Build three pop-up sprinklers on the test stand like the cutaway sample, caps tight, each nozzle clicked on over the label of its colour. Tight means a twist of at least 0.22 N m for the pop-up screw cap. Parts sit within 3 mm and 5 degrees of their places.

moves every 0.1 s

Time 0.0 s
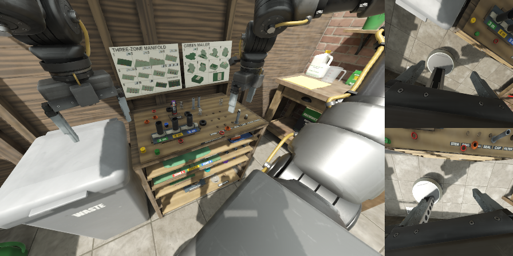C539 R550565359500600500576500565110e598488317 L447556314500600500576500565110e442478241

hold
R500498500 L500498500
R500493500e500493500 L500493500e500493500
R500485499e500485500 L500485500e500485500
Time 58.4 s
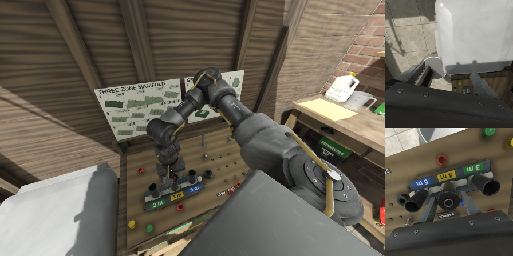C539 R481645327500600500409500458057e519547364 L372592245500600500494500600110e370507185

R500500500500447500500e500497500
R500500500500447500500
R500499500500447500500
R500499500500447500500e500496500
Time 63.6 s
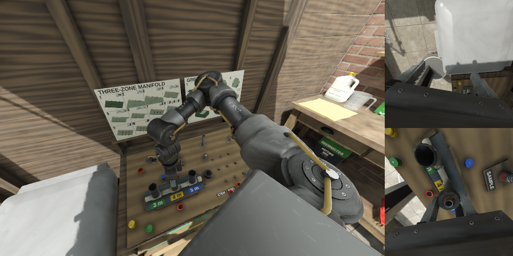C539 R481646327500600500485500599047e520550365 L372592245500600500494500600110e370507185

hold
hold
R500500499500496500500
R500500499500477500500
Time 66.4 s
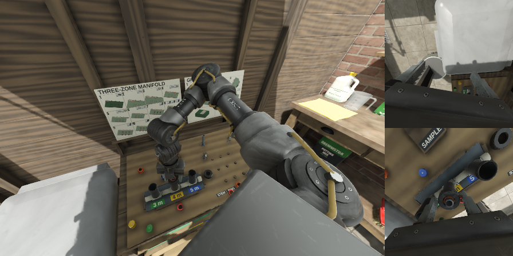C539 R481646327499600500600501492057e518544363 L372592245500600500494500600110e370507185

hold
R500500500500500500486
hold
hold
hold
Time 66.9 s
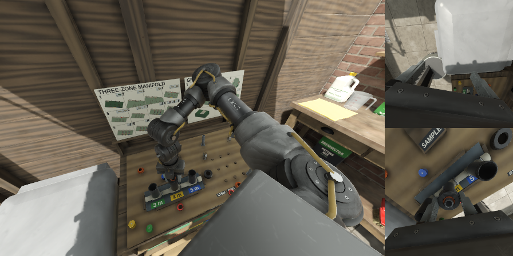C539 R481646327499600500600501492047e518544363 L372592245500600500494500600110e370507185

hold
hold
R500500499500504500494
R500500499500523500500
R500500500500543500500
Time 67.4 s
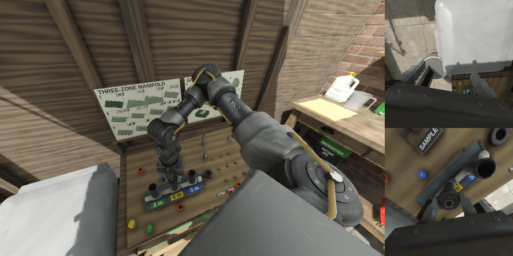C539 R481646327499600500598501478047e518544363 L372592245500600500494500600110e370507185

R500500500500553500500e501501501
R500500500500555500500
R500500500500556500500
R500500500499555500500
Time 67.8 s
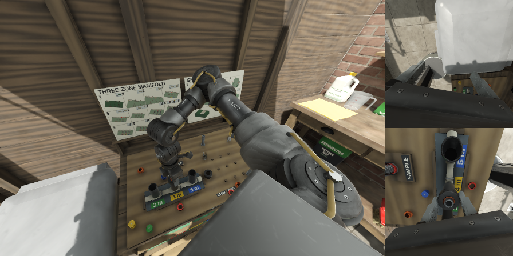C539 R481646328500600501553501415047e519545364 L372592245500600500494500600110e370507185

R500500500499554500500e501502500
R500500500500556500500
R500500500500555500500
R500500500500556500500e502501502
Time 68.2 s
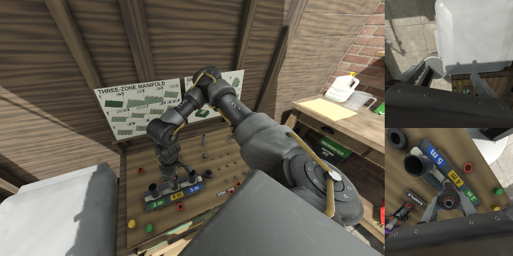C539 R481645327500600501475501403047e519546364 L372592245500600500494500600110e370506185

R500500500500556500500
R500500500500556500500
R500500500500555500500e500501500
R500500500500555500500
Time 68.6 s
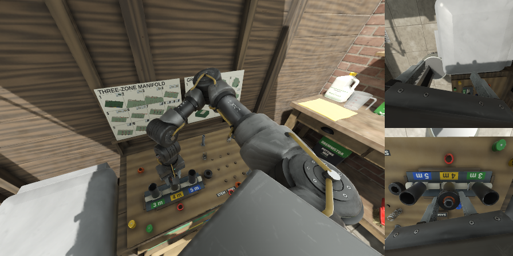C539 R481646327501600500412501452047e519547364 L372592245500600500494500600110e370507185

R500500500500555500500
R500500500500555500500e503502502
R500500500500555500500
R500500500500555500500
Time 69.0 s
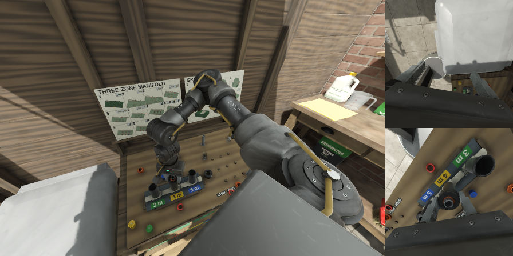C539 R481646327501600500405501530047e519548364 L372592245500600500494500600110e370507185

R500500500500556500500e502502501
R500500500500555500500
R500500500501555500500
R500500500501552500500e499500500
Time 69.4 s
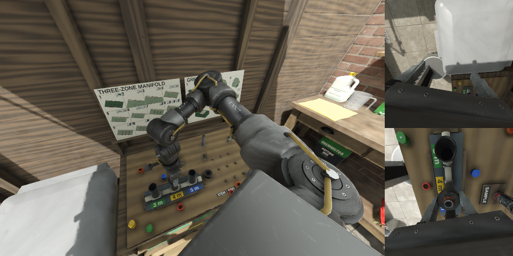C539 R481646327501600499457501590047e520550365 L372592245500600500494500600110e370507185

R500500500500533500500
hold
hold
hold
R500500500501500500510
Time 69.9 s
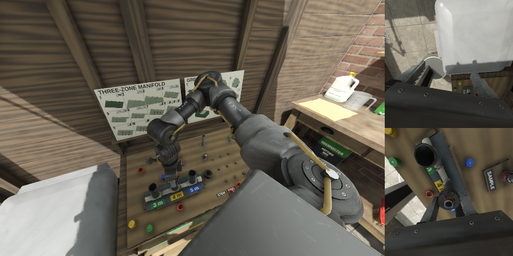C539 R481646327501600499485501599047e520550365 L372592245500600500494500600110e370507185

hold
hold
hold
R500500500500488500500
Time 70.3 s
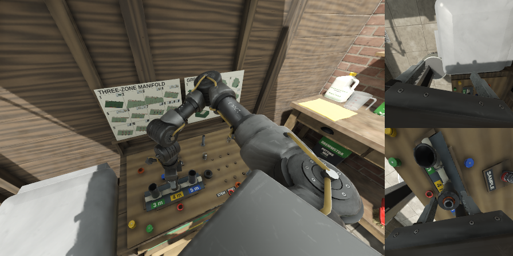C539 R481646327500600500485500599057e520550365 L372592245500600500494500600110e370507185

R500500500500468500500
R501500500500453500500
R501500499500448500500
R500500500500447500500e498496499
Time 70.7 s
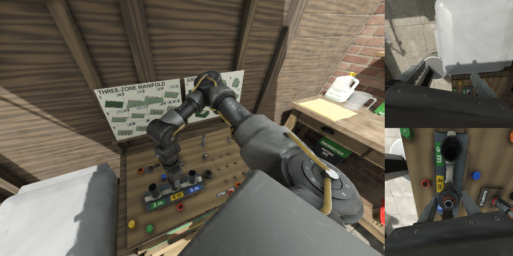C539 R481646327501600500432500573057e520550365 L372592245500600500494500600110e370507185

R500500500500447500500
R500500500500447500500
R500500500500447500500e500498500
R500500500500447500500
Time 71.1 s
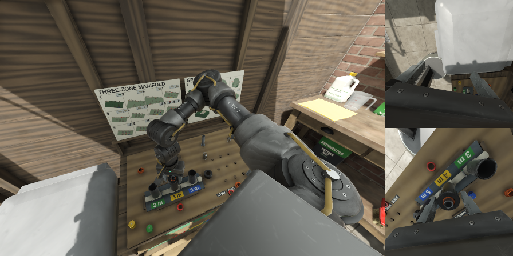C539 R481646327500600500400500504057e519549364 L372592245500600500494500600110e370507185

R500499500500447500500e500496500
R500499500500447500500
R500500500500447500500
R501501500500447500500e500496500
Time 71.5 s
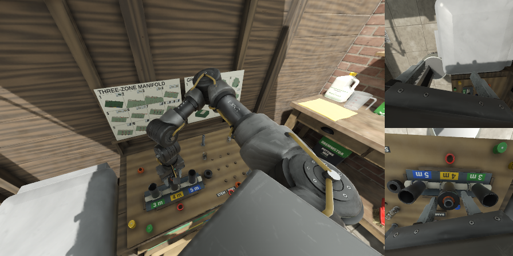C539 R481646327500600500426500432057e519548364 L372592245500600500494500600110e370507185

R501500500500447500500
R500499500500447500500
R500500500500447500500
R500500500500448500500e499497499
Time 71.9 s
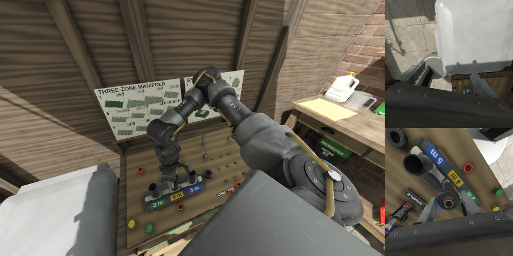C539 R481646327500600501496501400057e519547364 L372592245500600500494500600110e370507185

R500500500500448500500
R500500500500447500500
R500500500500447500500e500497500
R500500500500448500500
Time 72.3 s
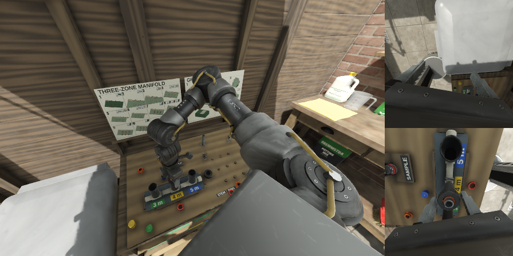C539 R481646327500600500567501426057e519545364 L372592245500600500494500600110e370507185

R500499500500447500500
R500500499500446500500e500497500
R500500500500447500500
R501500500500448499500
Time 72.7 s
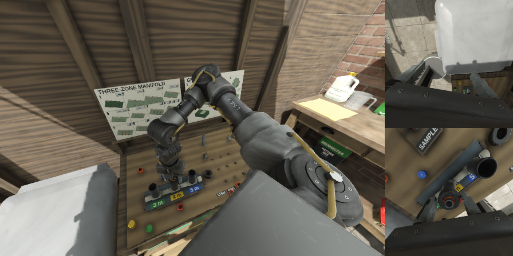C539 R481646327499600500600501495057e518544363 L372592245500600500494500600110e370507185

R501500500500447499500e498496499
R500500500500459500500
R499500500500480500500
R500500500500494500500
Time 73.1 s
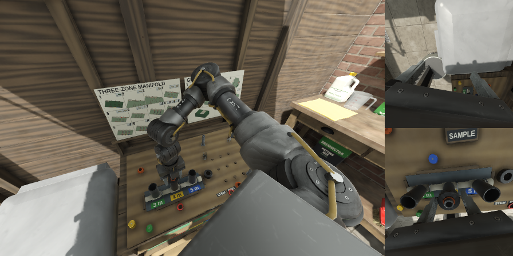C539 R481646327500600500587500550057e518543363 L372592245500600500494500600110e370507185

hold
hold
R500499500500501500480
hold
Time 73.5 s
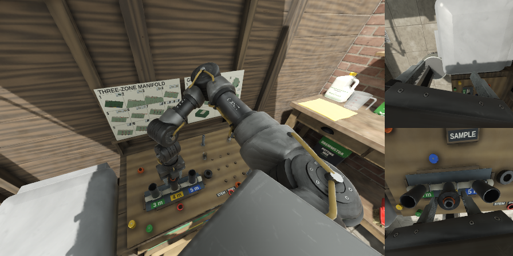C539 R481646327500600500587500550057e518543363 L372592245500600500494500600110e370507185

hold
hold
hold
hold
R500500500500511500500
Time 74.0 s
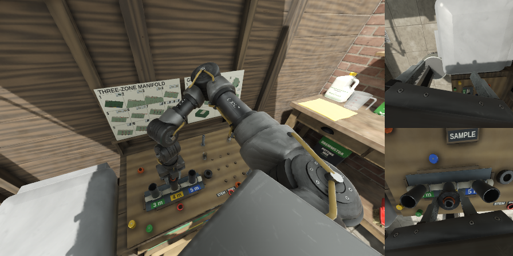C539 R481646327500600500587500549047e518543363 L372592245500600500494500600110e370507185

R500500500500532500500
R500500500500548500500
R500500500500553500500e500501500
R500500500500552500500
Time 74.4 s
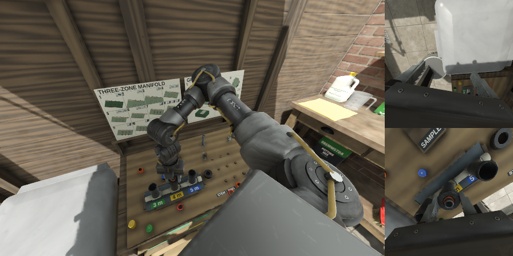C539 R481646327500600500598500483047e518544363 L372592245500600500494500600110e370507185

R500500500500553500500
R500500500500553500500
R500500500500553500500e500501500
R500500500500553500500
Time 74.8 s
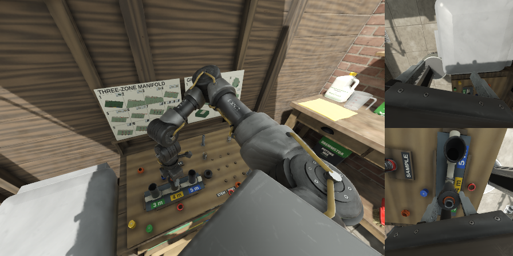C539 R481646327500600500557500418047e519545364 L372592245500600500494500600110e370507185

R500500500500553500500
R500500500500552500500e500502500
R500500500500553500500
R500500500500553500500
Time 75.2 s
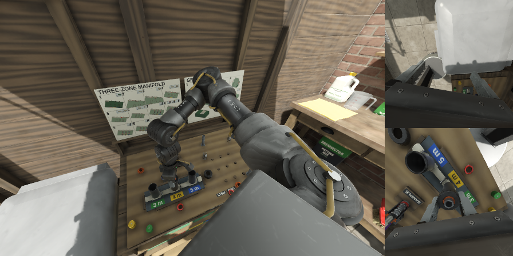C539 R481646327500600500484500401047e519547364 L372592245500600500494500600110e370507185

R500500500500553500500
R500500500500553500500e499501499
R500500500500553500500
R500500500500553500500
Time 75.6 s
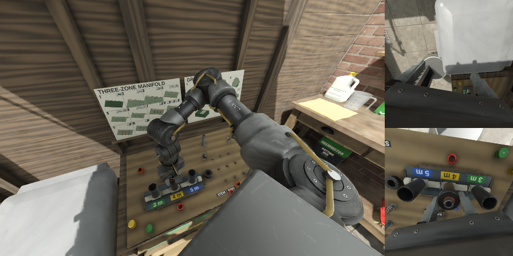C539 R481646327500600500419500441047e519547364 L372592245500600500494500600110e370507185

R500500500500553500500
R500500500500553500500e498499499
R500500500500553500500
R500500500500553500500
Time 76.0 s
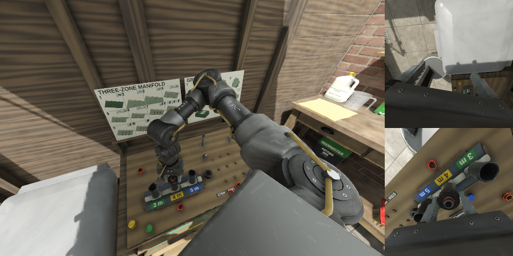C539 R481647327500600500401500515047e519548364 L372592245500600500494500600110e370507185

R500500500500552500500
R500500500500553500500
R500500500500553500500e500501500
R500500500500546500500
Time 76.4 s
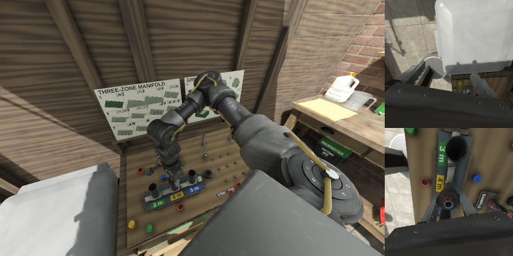C539 R481647327500600500440500580047e520550365 L372592245500600500494500600110e370507185

R500500500500535500500
R500500500500522500500
hold
hold
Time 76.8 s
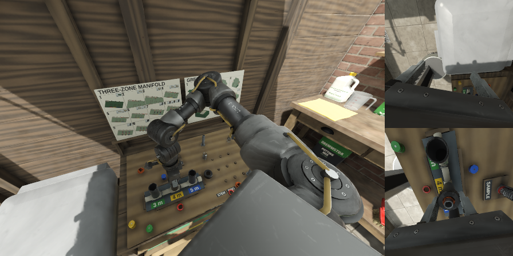C539 R481647327500600500461500592047e520550365 L372592245500600500494500600110e370507185

hold
R500500500500502500512
hold
hold
hold
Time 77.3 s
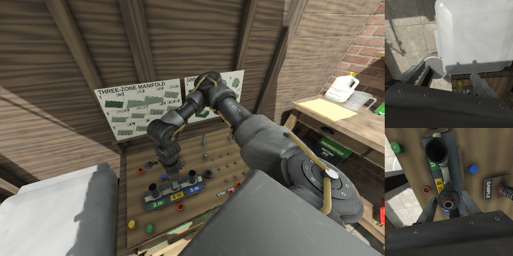C539 R481647327500600500463500593059e520551365 L372592245500600500494500600110e370507185

R500493499
R500483499
R501474498500494500487
R503472495500482500500
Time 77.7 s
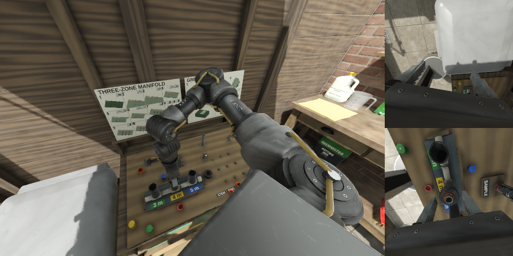C539 R481640327500600500460500592059e521546364 L372592245500600500494500600110e370507185

R506476488500471500500e499477496
R509485480500464500500
R511496474500462499500
R512506471500463499500
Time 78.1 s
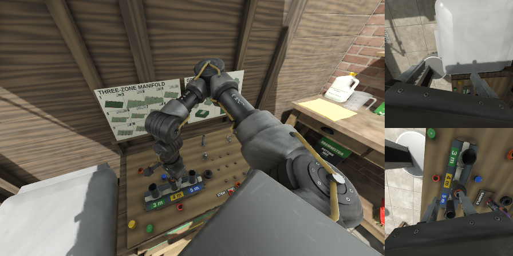C539 R484634319500600500421500562046e518540363 L372592245500600500494500600110e370507185

R511518473500467500500
R510530478499471500500
R508540484499474500500
R506548488500476500500e485547496
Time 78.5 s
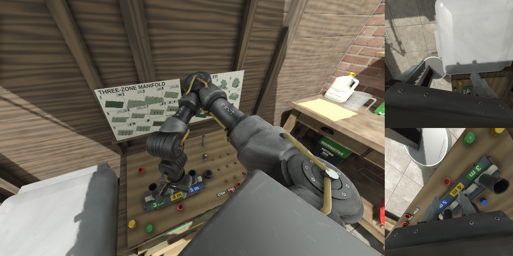C539 R489646310500600500402500521046e510552361 L372592245500600500494500600110e370507185

R504546492500480500500
R502536495500485500500
R501522498500491500500
hold
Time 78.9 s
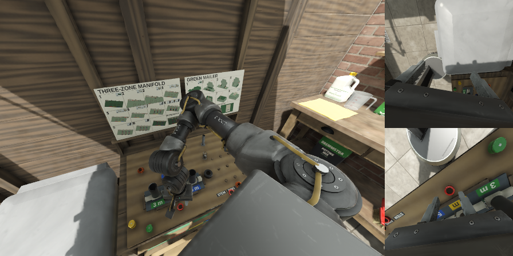C539 R490660307501600500400501498046e507567359 L373592245500600500494500600110e371506185

hold
hold
R500500500
hold
R500500500
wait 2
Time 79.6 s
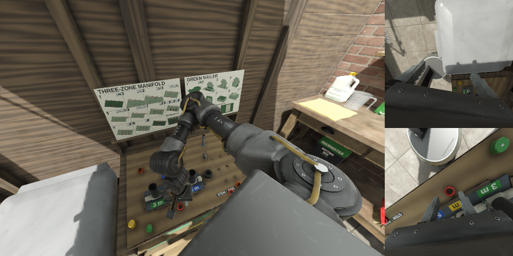C539 R490661307501600500400501498046e507567359 L372592245500600500494500600110e370506185

R499509500500499501500
R498519500
R499522500
R499520500
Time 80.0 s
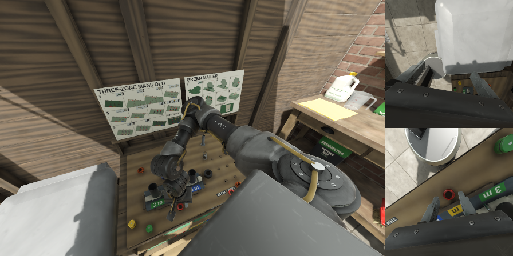C539 R489667307500600500400500497046e509573359 L372592245500600500494500600110e370506185

R500512500
R500505500
hold
hold
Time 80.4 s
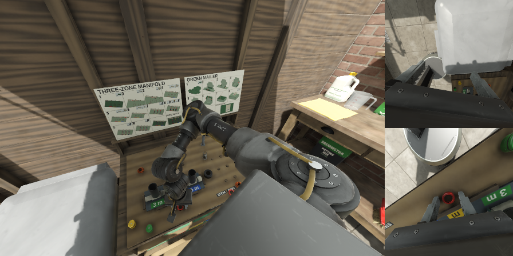C539 R489671307500600500400500497046e509576359 L372592245500600500494500600110e370506185

R501500500501500500480
hold
R500500500500500500500
hold
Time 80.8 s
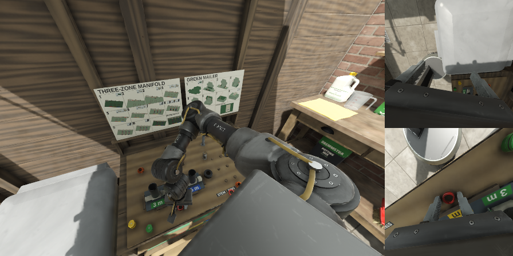C539 R489671307500600501400500497032e509576359 L372592245500600500494500600110e370506185

hold
hold
R500499500
R500494500500500500495
R500487500500499500500
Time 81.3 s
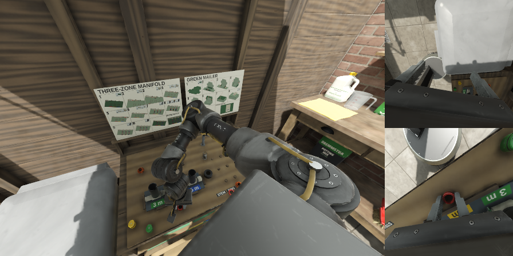C539 R489670307500600500400500497029e509575359 L372592245500600500494500600110e370506185

R501473502500496500500
R502460504500492500500e498460504
R503453508500489500500e503449506
R505451514500487499500e511440506
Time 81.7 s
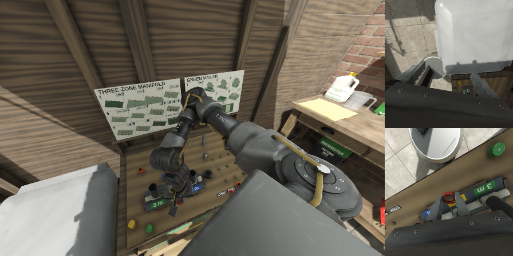C539 R490655309499600501401499486029e509561361 L372592245500600500494500600110e370507185

R507452521500487499500e525442508
R509455527500486500500e540450510
R512464534499485500500e554465512
R514471542500484500500e560476511
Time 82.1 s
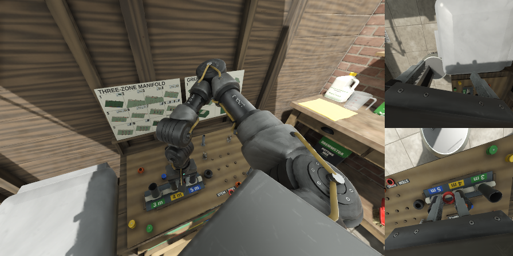C539 R494636320499600500406500466029e525539365 L373592245500600500494500600110e370507185

R516482547500485500500e561488509
R517490549500485500500
R517495551500485499500
R517499552501485499500
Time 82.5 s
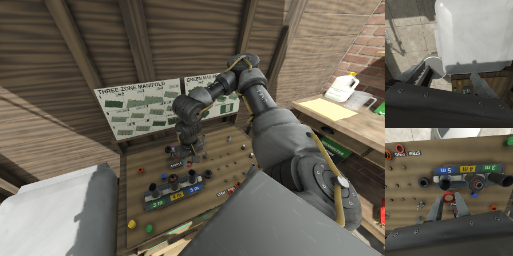C539 R501630341500600499416499446029e550537367 L372592245500600500494500600110e370507185

R517502551501486500500
R517504552501486500500
R517505551501486500500e526505498
R517506552501485500500e521504498
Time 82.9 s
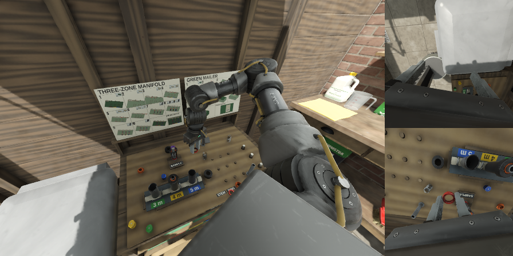C539 R508632363500600499429500430029e564540367 L372592245500600500494500600110e370507185

R516507551501485500500e513503498
R516508551501485500500e510505499
R516508551501484500500e504510501
R517510551500483500500e498509502
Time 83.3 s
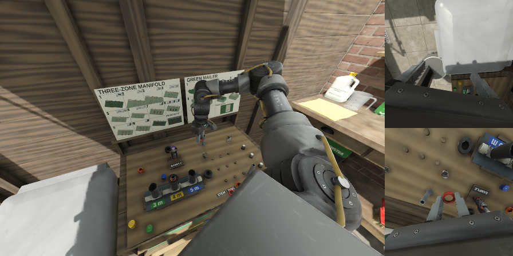C539 R516635385499600500446499416029e569543366 L372592245500600500494500600110e370507185

R516512547500483500500
R514512544501481500500
R510511535502481500500
R507510526501482500500
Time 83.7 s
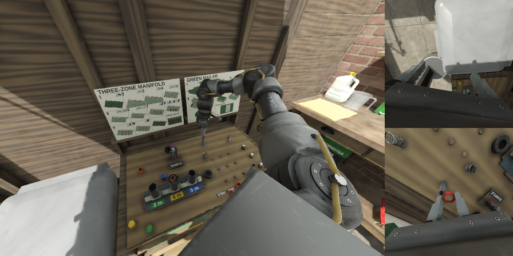C539 R522640403499600499470499405029e565546367 L372592245500600500494500600110e370507185

R504508514501485500500e493508502
R501506506501490500500e498507501
R501504502500495500500e498506501
hold
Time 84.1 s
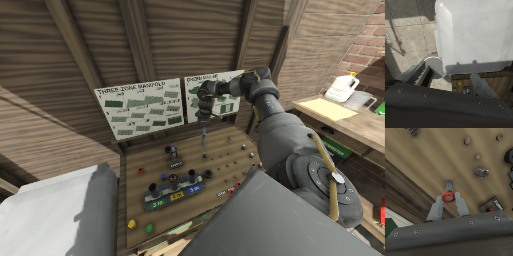C539 R523642407500600500485500401029e563548368 L372592245500600500494500600110e370507185

hold
R499500499
hold
hold
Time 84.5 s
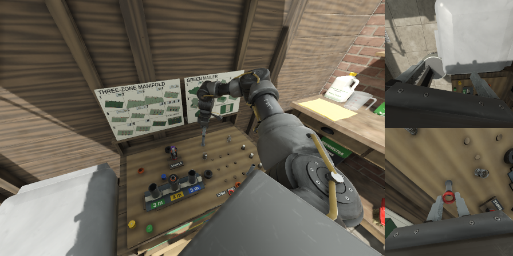C539 R523643407500600500486499401029e563549368 L372592245500600500494500600110e370507185

hold
R500510499
R500519499501500499500
R500523500
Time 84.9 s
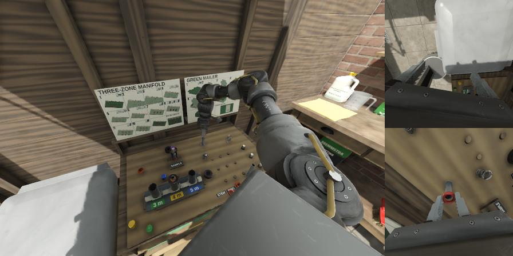C539 R523648407500600500486500401029e563551368 L372592245500600500494500600110e370507185

R500525500e497519501
R500534500
R500543500
R500540500
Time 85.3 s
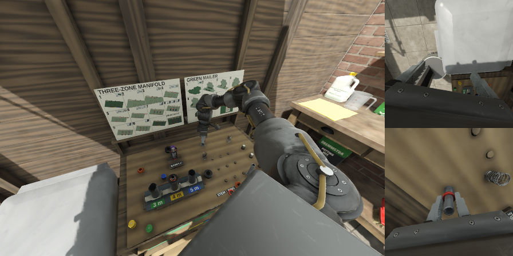C539 R523663407501600500486500401029e559560369 L372592245500600500494500600110e370507185

R500531500
R500517500
R500506499
hold
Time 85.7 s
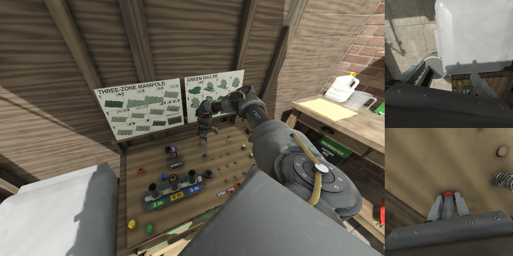C539 R523670407500600500486500401029e557565369 L372592245500600500494500600110e370507185

hold
hold
hold
R500500500500500500510
